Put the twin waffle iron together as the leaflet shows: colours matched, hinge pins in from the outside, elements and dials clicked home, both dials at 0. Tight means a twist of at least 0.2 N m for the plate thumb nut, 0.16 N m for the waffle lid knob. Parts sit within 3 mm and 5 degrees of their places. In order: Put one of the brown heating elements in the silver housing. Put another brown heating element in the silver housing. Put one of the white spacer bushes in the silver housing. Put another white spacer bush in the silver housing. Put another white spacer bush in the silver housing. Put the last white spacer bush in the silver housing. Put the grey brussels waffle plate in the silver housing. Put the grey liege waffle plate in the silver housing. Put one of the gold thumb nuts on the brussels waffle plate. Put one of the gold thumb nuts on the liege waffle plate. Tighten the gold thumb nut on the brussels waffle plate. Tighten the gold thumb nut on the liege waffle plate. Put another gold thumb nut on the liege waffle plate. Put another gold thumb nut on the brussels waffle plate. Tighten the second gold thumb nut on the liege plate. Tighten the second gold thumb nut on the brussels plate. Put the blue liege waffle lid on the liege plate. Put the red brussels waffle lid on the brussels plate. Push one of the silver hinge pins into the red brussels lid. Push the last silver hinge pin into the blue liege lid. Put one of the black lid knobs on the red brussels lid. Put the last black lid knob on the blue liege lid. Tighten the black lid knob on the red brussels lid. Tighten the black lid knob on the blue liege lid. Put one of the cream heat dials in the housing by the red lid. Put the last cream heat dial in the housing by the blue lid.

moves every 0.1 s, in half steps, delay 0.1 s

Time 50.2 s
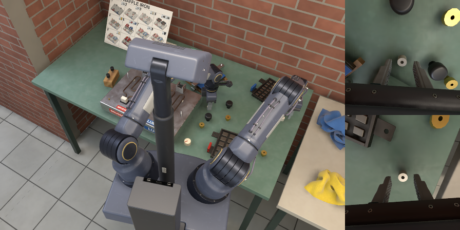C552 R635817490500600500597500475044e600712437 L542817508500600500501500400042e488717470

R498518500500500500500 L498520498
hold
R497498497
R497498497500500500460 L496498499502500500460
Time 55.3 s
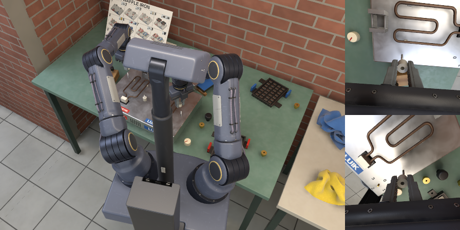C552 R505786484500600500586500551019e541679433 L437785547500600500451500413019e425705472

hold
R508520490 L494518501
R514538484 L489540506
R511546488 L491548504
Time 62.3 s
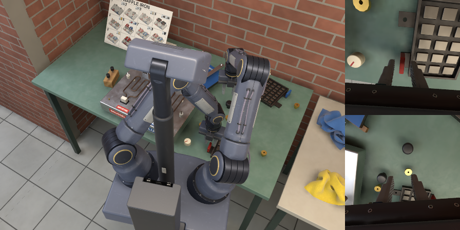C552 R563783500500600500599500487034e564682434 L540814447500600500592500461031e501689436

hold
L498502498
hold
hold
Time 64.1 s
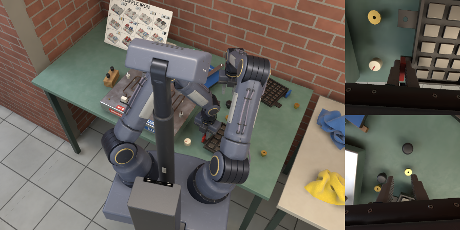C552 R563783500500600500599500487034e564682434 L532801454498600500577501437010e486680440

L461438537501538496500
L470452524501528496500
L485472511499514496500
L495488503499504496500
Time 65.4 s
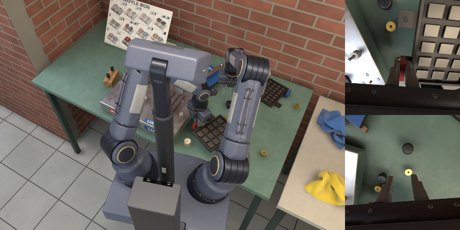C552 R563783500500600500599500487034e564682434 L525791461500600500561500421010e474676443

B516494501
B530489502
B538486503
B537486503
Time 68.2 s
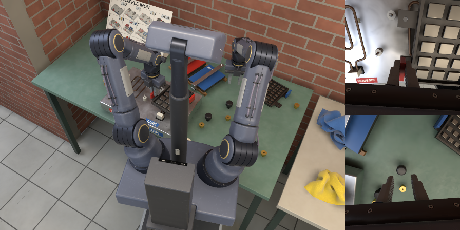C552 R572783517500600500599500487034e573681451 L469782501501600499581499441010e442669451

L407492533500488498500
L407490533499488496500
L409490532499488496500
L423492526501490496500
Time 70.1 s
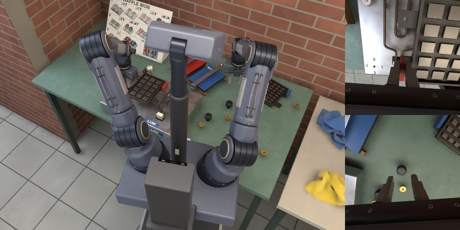C552 R571783517500600500599500487034e573681451 L441781512500600500587500451010e434672453

L450506561499500496500
L443506568
L448504561
L462504543
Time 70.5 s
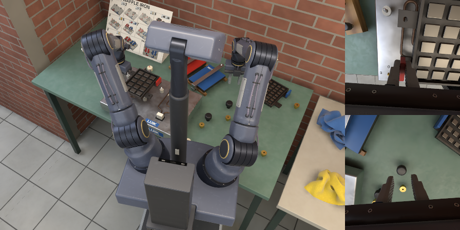C552 R571783518500600500599500487034e573681451 L429784525501600499587499451010e432679463

L483510521
L497516505
L503510497
hold
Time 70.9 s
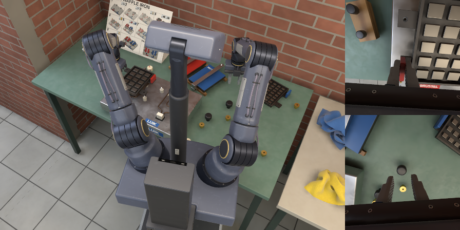C552 R571783517500600500599500487034e573681451 L425788530500600500587499451010e431682467

L503494497
hold
hold
L504498499
L504504499499500496500
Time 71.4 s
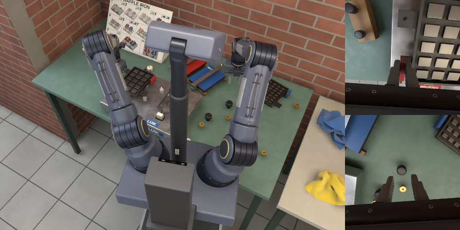C552 R571783517500600500599500487034e573681451 L425788530501600500587499451010e431682467

L502512498
L502520498
L503522497
L503520497
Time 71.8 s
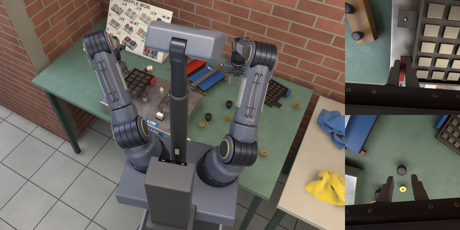C552 R571783517500600500599500487034e573681451 L425793530500600499587499451010e431684470

L503510497
L503498497
hold
hold
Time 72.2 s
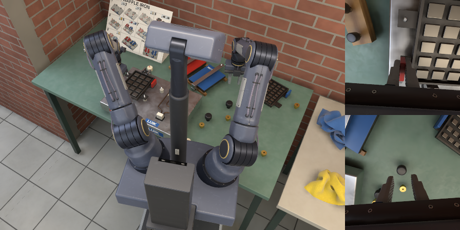C552 R571783517500600500599500487034e573681451 L426795530501600500587499451010e431685470

L501500496500500502514
hold
hold
hold
hold
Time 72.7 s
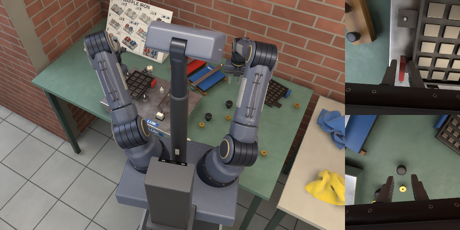C552 R571783517500600500599500487034e573681451 L426796530500600499587499451024e431685471

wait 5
L500498498
hold
hold
R520512510500510500496 L500454498
R541526527500520500500 L500412500500496500500
R561540540500530500500 L500402498500478500500
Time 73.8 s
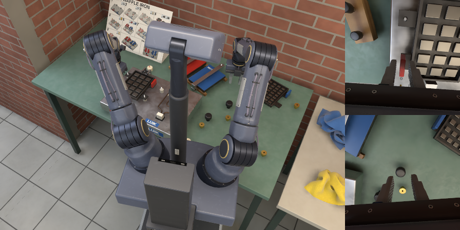C552 R575786520500600500598500480030e574685454 L425786530501600499588499452024e432682467

R574550548500538500500 L500412498500458500500
R582556554500542500500 L502424498502448500500
R584558557502544500500 L502440498502450502500
R581554554502542500500 L500468498500470502500
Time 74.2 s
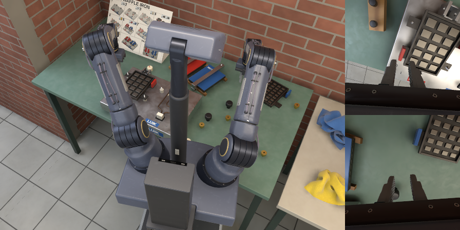C552 R592797532500600499588500452030e579700465 L426771530500600500599500483024e434676460

R577552551502540500500
R561542542502532498500 L500498498
R545530530500522498500
R523512515500512500500
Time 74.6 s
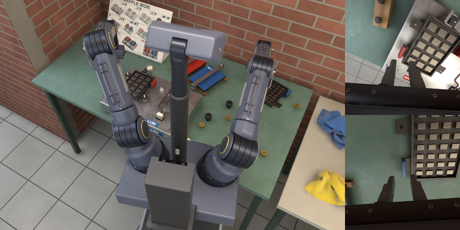C552 R605807542500600499574500433030e583718472 L426769530499600500599501488024e435675460

R508502502502504500500
R500498498
hold
R500502498
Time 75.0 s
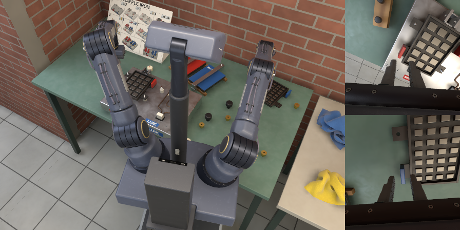C552 R606807542500600500573500431030e584720473 L425769530499600500599500488024e435675460

R502518498 L500498498
R502536500
R502546500
R500542498
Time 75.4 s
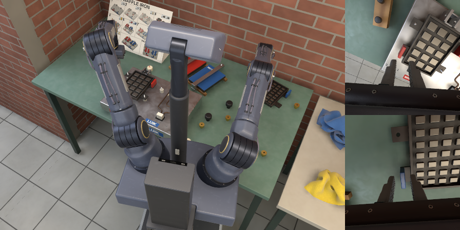C552 R607814543500600500573500431030e584725474 L425769530499600500599500488024e435675460

R500524498
R500506498
hold
hold
hold
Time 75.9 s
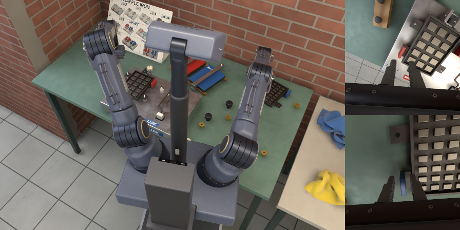C552 R607817543500600500573500431030e585727474 L425769530499600500599500488024e435675460

hold
hold
R501498496
hold
hold
hold
R500498498500500500470
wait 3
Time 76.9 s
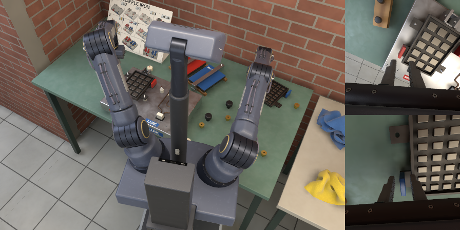C552 R607817543500600500573500431030e585727474 L425769530499600500599500488024e435675460

hold
hold
hold
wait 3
R491474494
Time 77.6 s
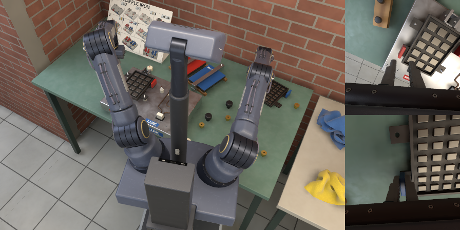C552 R607817543500600500573500431010e585727474 L425769530499600500599500488024e435675460

R476450489500498500500
R450432483
R428432474499496494500
R411442469499494496500
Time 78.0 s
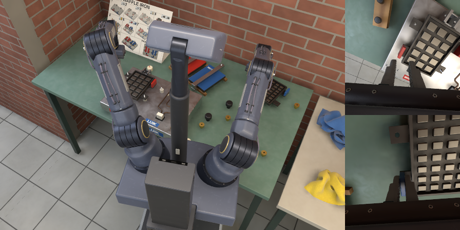C552 R599808540498600501573502432010e580712471 L426769530499600500599501488024e435675460

R409456466499494496500
R405464465
R405466465499496496500
R407468466498494498500
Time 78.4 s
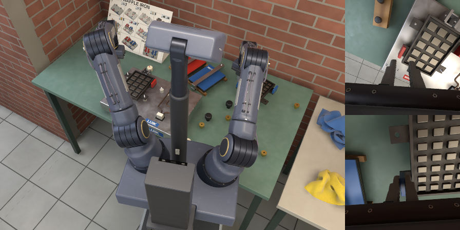C552 R579800533499600501575501434010e570698466 L425769530499600500599501488024e435675460

R405470465498494498500
R405470465499494496500
R403470465499494496500
R407470466498494498500
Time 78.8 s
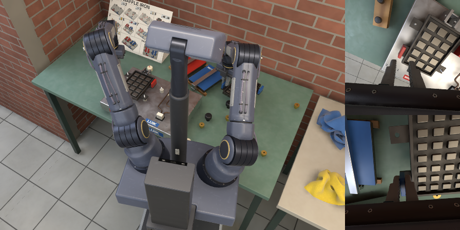C552 R558794526499600501578501438010e560689461 L425769530499600500599500488024e435675460

R407468466498494498500
R407468466
R403470465499496496500
R405470465499494496500
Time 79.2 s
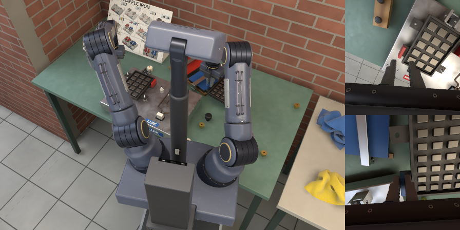C552 R537789519499600500580501440010e550684455 L425769530499600500599500488024e435675460

R407470466501494496500
R405470465500494498500
R405470465498494498500
R407470466499494496500
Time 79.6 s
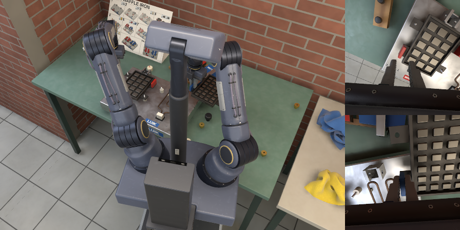C552 R516783512499600501582501443010e540681450 L425769530500600500599500488024e435675460

R409470466501494496500
R407470466500494498500
R405470465
R405472465499494496500
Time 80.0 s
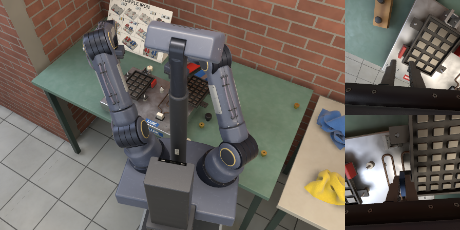C552 R495778505499600500584501446010e530681446 L425769530500600500599500488024e435675460

R405478465501494496500
R405492465500494498500
R411506467
R438522474501496496500
